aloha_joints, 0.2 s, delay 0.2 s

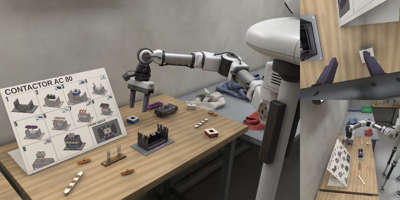R joints 21 99 -85 89 -74 87 -44, 730 266 958, -7 18 -98, 92 39 0, 62. Torso joints 604. Base. Camera -334 789 1465, 82 -44 -37, -47 -88 2
[0.367, 1.721, -1.487, 1.554, -1.287, 1.514, -0.769, 0.56, 0.604, 0.000, 0.000, 0.000]

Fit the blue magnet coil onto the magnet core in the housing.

[0.313, 1.638, -1.514, 1.326, -1.306, 1.496, -1.000, 0.56, 0.604, 0.000, 0.000, 0.000]
